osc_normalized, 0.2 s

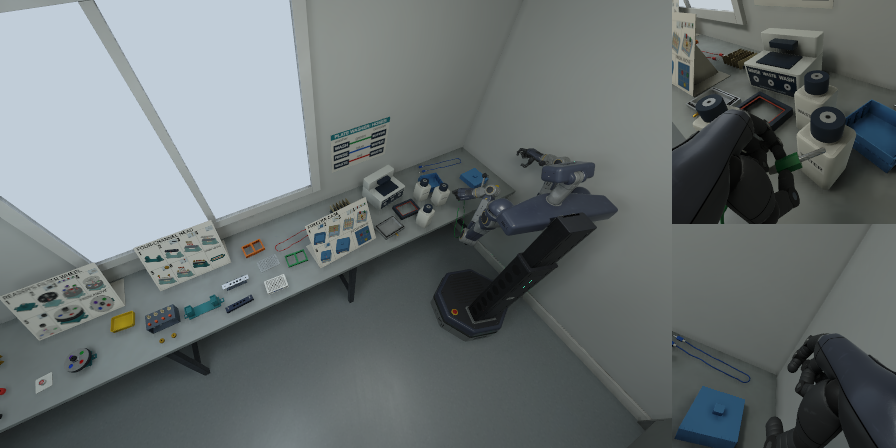R 529 -231 333, 43 28 -86, 87 14 48, 36, tips 15 12 112, 15 82 113, 6 43 74, -10 40 66, -21 39 59. L 446 169 180, 51 -7 -86, -24 -97 -6, 3, tips 18 -34 106, 19 -58 107, 6 -45 63, -10 -43 56, -22 -42 51. Base. Camera -683 1164 1580, 59 -10 -80, -18 -98 -1

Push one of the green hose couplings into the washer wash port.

[0.000, 0.002, 0.000, 0.000, 0.000, 0.000, 0.25, 0.000, 0.000, 0.000, 0.000, 0.000, 0.000, 0.000, 0.000, 0.000, 0.000, 0.000, 0.000, 0.000, 0.000, 0.000, -0.063, 0.253, 0.142, -0.022, -0.019, 0.068, 1.00, 0.000, 0.000, 0.000, 0.000, 0.000, 0.000, 0.000, 0.000, 0.000, 0.000, 0.000, 0.000, 0.000, 0.000, 0.000, 0.000, 0.000, 0.000]
